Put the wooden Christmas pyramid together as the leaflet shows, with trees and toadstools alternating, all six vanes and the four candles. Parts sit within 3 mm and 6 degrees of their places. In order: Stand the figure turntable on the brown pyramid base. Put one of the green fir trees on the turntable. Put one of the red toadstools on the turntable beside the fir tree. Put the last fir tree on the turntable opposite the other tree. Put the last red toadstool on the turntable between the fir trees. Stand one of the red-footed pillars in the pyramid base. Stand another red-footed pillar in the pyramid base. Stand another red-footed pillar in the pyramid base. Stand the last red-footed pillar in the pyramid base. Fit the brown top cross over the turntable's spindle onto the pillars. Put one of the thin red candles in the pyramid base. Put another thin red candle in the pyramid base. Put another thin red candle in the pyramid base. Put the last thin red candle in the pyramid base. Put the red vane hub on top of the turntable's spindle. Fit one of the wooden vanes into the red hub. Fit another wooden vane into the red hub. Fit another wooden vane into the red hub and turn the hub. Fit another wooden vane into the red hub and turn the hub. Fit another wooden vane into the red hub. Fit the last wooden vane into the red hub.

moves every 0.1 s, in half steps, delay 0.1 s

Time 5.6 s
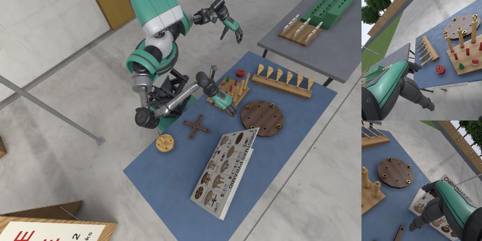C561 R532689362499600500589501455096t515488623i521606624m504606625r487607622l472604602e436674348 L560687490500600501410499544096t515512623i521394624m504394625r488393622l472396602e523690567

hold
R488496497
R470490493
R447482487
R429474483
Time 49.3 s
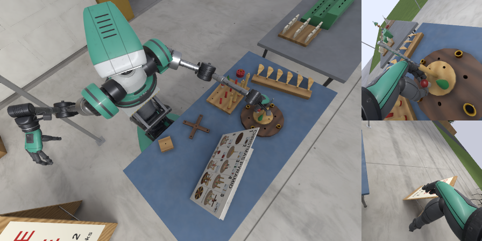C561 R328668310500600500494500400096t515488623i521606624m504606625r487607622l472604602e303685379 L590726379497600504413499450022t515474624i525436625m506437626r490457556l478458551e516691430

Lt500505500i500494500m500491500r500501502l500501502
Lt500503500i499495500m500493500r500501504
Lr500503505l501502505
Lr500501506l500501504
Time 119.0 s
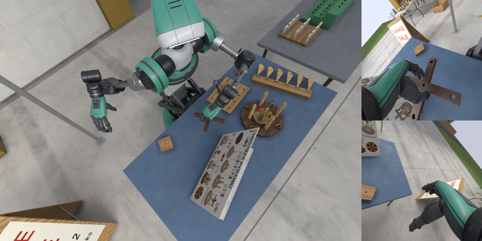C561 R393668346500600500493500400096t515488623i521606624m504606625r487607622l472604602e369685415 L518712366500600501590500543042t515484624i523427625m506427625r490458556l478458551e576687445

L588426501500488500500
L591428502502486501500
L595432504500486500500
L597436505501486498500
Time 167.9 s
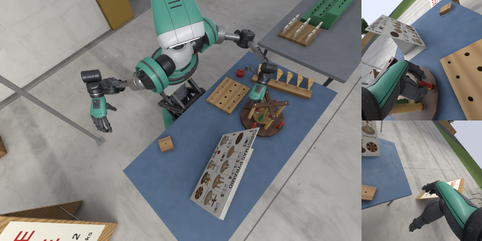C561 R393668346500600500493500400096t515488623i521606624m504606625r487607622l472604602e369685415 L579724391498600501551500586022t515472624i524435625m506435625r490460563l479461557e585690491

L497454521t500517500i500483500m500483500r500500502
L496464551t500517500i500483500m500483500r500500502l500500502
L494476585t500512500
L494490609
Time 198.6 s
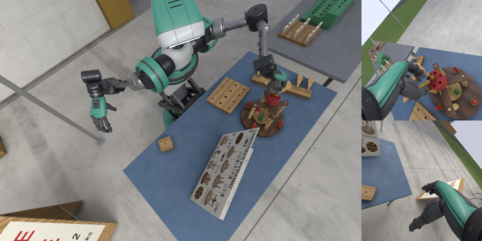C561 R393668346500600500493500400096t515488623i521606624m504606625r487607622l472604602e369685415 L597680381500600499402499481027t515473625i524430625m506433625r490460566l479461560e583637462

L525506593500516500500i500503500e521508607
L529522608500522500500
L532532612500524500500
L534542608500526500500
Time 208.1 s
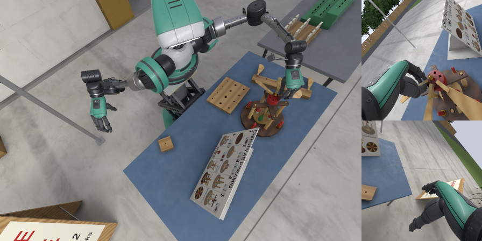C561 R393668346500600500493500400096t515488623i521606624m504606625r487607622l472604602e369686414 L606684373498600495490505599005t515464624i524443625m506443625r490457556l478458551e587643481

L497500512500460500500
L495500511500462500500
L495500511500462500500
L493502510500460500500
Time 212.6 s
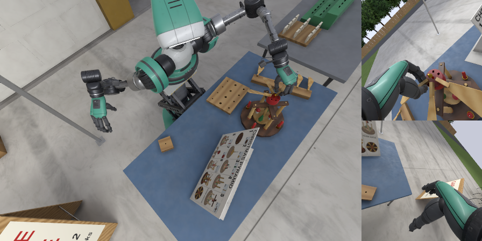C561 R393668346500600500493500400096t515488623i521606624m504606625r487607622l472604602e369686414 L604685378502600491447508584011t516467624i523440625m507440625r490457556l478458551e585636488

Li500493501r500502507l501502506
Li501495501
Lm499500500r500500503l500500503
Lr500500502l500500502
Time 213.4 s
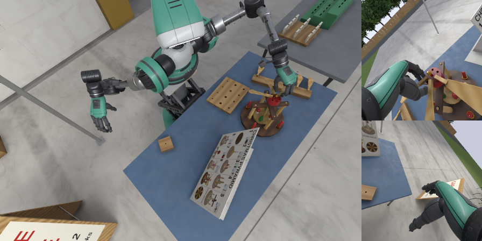C561 R393668346500600500493500400096t515488623i521606624m504606625r487607622l472604602e369686414 L604685378502600491447508584023t515472624i524432625m506434625r490459565l478461559e585636488

L520456523500496500500i500500501m500499500
L541456550500492500500i500503500
L564470571502486501500e494508550
L579490578502484501500e495514548
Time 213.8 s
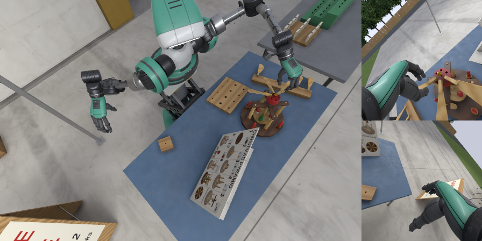C561 R393668346500600500493500400096t515488623i521606624m504606625r487607622l472604602e369686414 L610677384502600492444508582026t515474624i524432626m506432625r490459566l479461560e584636492

L586512571504484502500
L588532562503484503500
L587548555503482503500
L587558551502480501500
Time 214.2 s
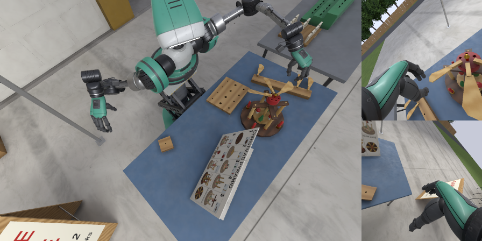C561 R393667346500600500493500400096t515488623i521606624m504606625r487607622l472604602e369686414 L627681398501600493435505575026t515474624i524432625m506433625r490459566l479461560e584640500

L585562550502480501500e502518510
L580566550502482501500e504520506
L578566551502482501500e506530505
L575572552504480502500
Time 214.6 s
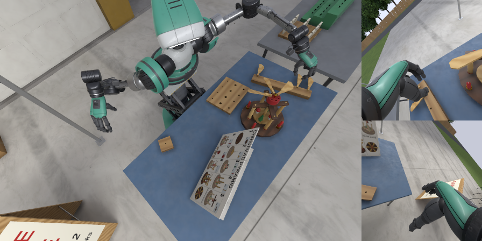C561 R393667346500600500493500400096t515488623i521606624m504606625r487607622l472604602e369686414 L643693408500600495425503566026t515474624i524432625m506433625r490459566l479461560e585645502

L573574551501480503500
L568578549501482503500
L561584545502484501500
L553592538502484501500
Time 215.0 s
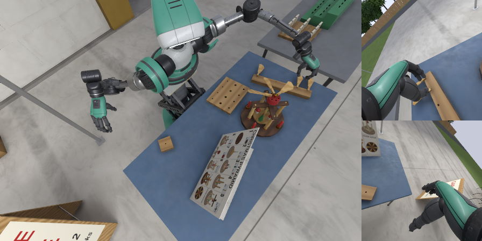C561 R393667346500600500493500400096t515488623i521606624m504606625r487607622l472604602e369686414 L658709419498600496417501556026t515474624i524432625m506433625r490459566l479461560e586651502

L541594530500486500500
L527588519500490500500
L514566509500494500500
L505536503500496500500
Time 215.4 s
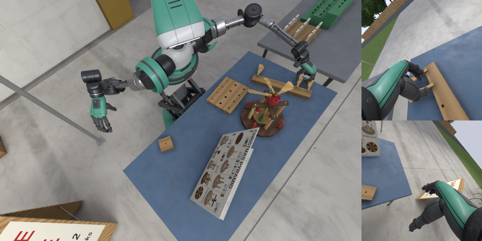C561 R393667346500600500493500400096t515488623i521606624m504606625r487607622l472604602e369686414 L665728424498600497413499549026t515474624i524432625m506433625r490459566l479461560e588658497

L502512501
hold
hold
hold
L500500500
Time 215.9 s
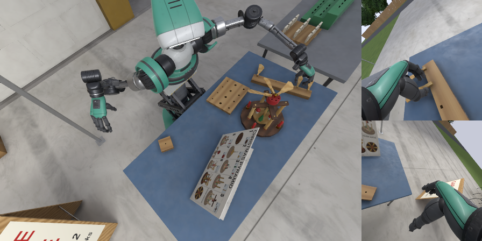C561 R393668346500600500493500400096t515488623i521606624m504606625r487607622l472604602e369686414 L665730424498600497412500548026t515474624i524432625m506433625r490459566l479461560e588658497

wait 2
L499512502t500498500i500503500m500503500
L497524501t500497500i500505500m500505500
L498530499t500497500m500505500
L501526498t500497500i500505500m500505500
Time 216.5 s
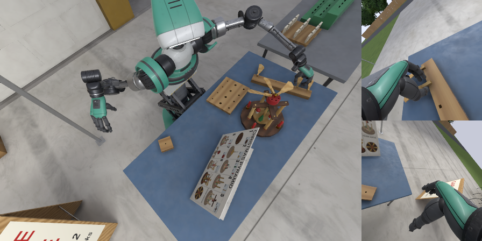C561 R393668346500600500493500400096t515488623i521606624m504606625r487607622l472604602e369686414 L665733425498600497412500548020t515471624i524436625m506436625r490459566l479461560e588659497

L500518500t500497500i500505500m500505500
Lt499497500i500505500m500505500
Lt499497500i500505500m500505500
Lt500497501i500505500m500505500
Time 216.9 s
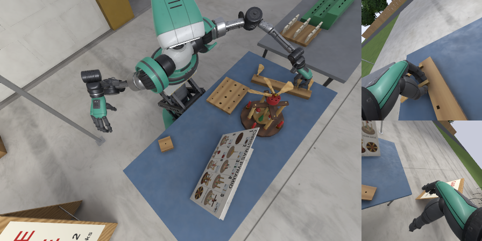C561 R393667346500600500493500400096t515488623i521606624m504606625r487607622l472604602e369686414 L665736424498600497412500548011t515468624i524442625m506442625r490459566l479461560e589660496

Lt500497501i500505500m500505500
Lt500499499i499502499m500501499
Lt501493497i499504498m500503497r500500498l500500499
Lt501487495i498506497m500505496r500500497l500500497
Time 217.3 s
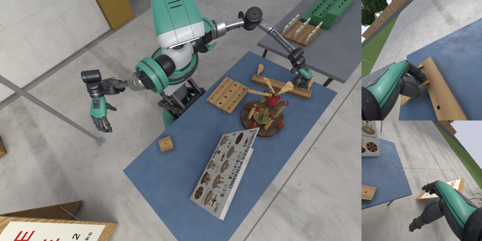C561 R393668346500600500493500400096t515488623i521606624m504606625r487607622l472604602e369686414 L665736424498600497412500548007t515467625i524444626m506445626r490459566l479461560e589660496

Lt501486495m500506497
Lt501487496i498507498r500500497l501500497
Lr500500497
L500492500m499507497l500500498
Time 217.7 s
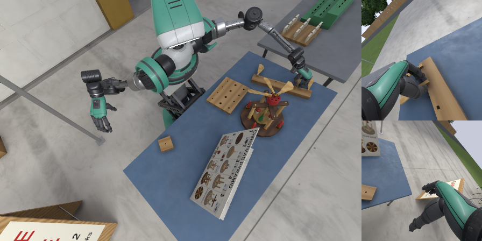C561 R393668346500600500493500400096t515488623i521606624m504606625r487607622l472604602e369686414 L665736424498600497412500548005t515465624i523445626m507445625r490459562l479461556e589660496

L500480500i499507497r499500497l500500498
L500466500
L497458497500504500500m499506497r500499497l500499498
L487448485501512498500
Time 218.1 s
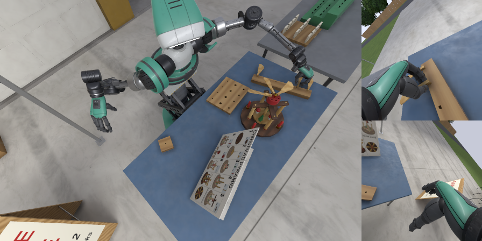C561 R393667346500600500493500400096t515488623i521606624m504606625r487607622l472604602e369686414 L665732425498600497412500548005t515466624i524445625m506445625r490460559l479460554e588660497

L475434469501522498500
L464422453501532498500i499506498r500499498l500499498
L458418443501538498500
L453418439501544498500e498476490
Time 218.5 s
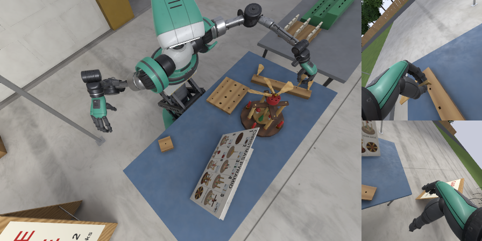C561 R393667346500600500493500400096t515488623i521606624m504606625r487607622l472604602e369686414 L660718418499600498422501562005t515466624i524445625m506445625r490458557l478459551e588657499

L452418441501546498500e502474481
L452418441501548498500
L451422438501548498500
L452420436499550497500
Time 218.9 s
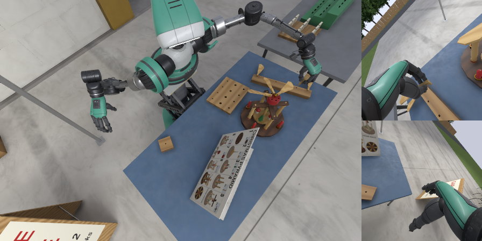C561 R393668346500600500493500400096t515488623i521606624m504606625r487607622l472604602e369686414 L650702406500600499445501584005t515466624i524445625m506445625r490458556l478459551e588652495

L450422437500550496500
L447426438499550497500
L443428437499550497500
L437436436499550497500e498476446
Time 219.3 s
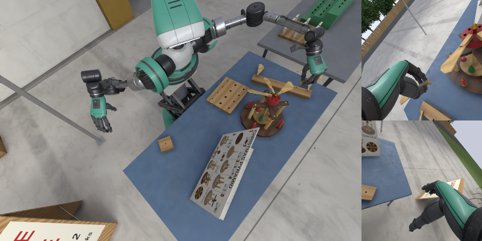C561 R393667346500600500493500400096t515488623i521606624m504606625r487607622l472604602e369686414 L640687393502600498477502597005t515466624i524445625m506445625r490458556l478459551e589649487

L429444439499550497500
L421454442499548497500
L414464443498546499500
L409476445498542499500e494490464
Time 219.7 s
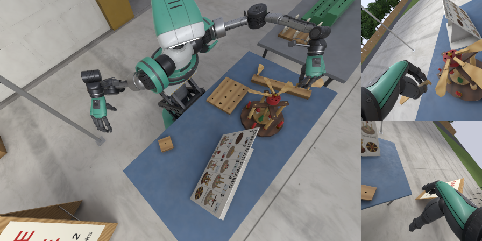C561 R393668346500600500493500400096t515488623i521606624m504606625r487607622l472604602e369686414 L623676379503600496515503599005t515466624i524445625m506445625r490458556l478459551e588645474

L405488448496540498500e495492469
L416502457498534499500
L437518469498524499500
L463522481499514502500
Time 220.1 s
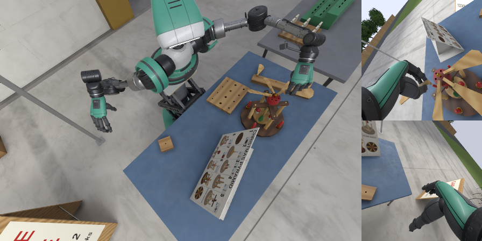C561 R393668346500600500493500400096t515488623i521606624m504606625r487607622l472604602e369686414 L608675370503600494537504593005t515466624i524445625m506445625r490458556l478459551e587644470

L482516492499506502500
L493506497
L498502499500502500500m500505498r499499500
hold
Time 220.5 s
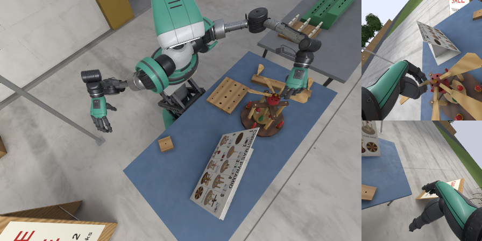C561 R393667346500600500493500400096t515488623i521606624m504606625r487607622l472604602e369686414 L604678368502600494541505591005t515466624i524445625m506445625r490458556l478459551e587646468

L500500500
hold
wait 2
L502502501499500502500
L505506503500502509500
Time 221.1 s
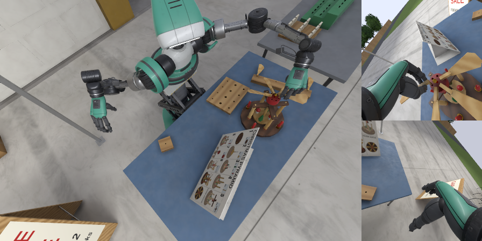C561 R393668346500600500493500400096t515488623i521606624m504606625r487607622l472604602e369686414 L604678368502600494541505591005t515465624i524445625m506445625r490457556l478459551e587646468

L507508503500504513500
L504508500
L503508499
L498508499
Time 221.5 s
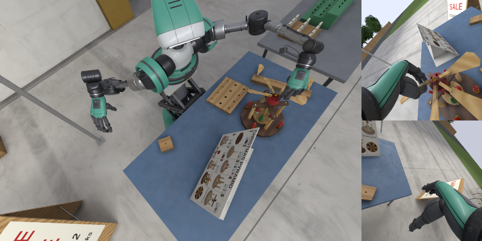C561 R393667346500600500493500400096t515488623i521606624m504606625r487607622l472604602e369686414 L605680368495600494543507590005t515465624i524445625m506445625r490457556l478459551e587648467

L499510502
L500512500
L500512500
L498512499
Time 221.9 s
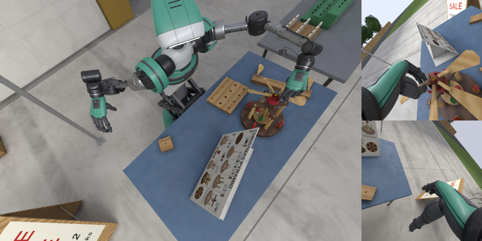C561 R393667346500600500493500400096t515488623i521606624m504606625r487607622l472604602e369686414 L605682369495600494543507590005t515465624i524445625m506445625r490457556l478459551e588649467

L500512500
L500512500
L500508500
L500504500
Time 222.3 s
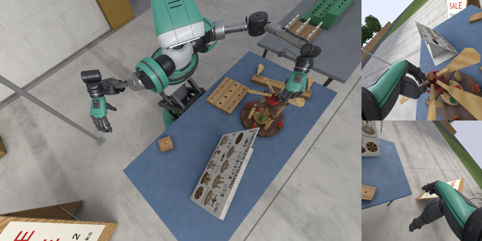C561 R393668346500600500493500400096t515488623i521606624m504606625r487607622l472604602e369686414 L605684368495600494543507590005t515465624i524445625m506445625r490457556l478459551e588650467

hold
hold
L501500503500490500500
L502500505500480500500e503488523
L504500511500468500500
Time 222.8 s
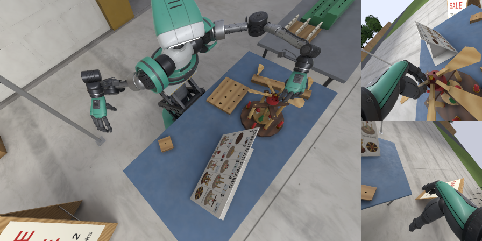C561 R393668346500600500493500400096t515488623i521606624m504606625r487607622l472604602e369686414 L605684368496600494541507591005t515465624i524445625m506445625r490457556l478459551e588650468

L503500512500462500500
L503500512500458500500
L501500512500458500500
L501500512500458500500
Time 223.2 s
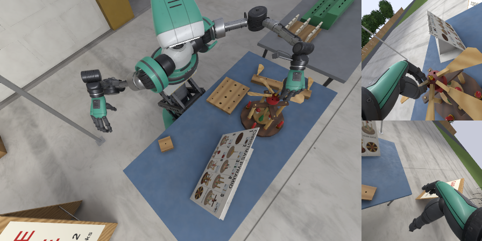C561 R393668346500600500493500400096t515488623i521606624m504606625r487607622l472604602e369686414 L606684371497600493514507599005t515465624i524445625m506445625r490457556l478459551e588647478

L499500511500458500500e494478532
L499500513500458500500e493476530
L499500513500458500500e492476527
L497500512500458500500
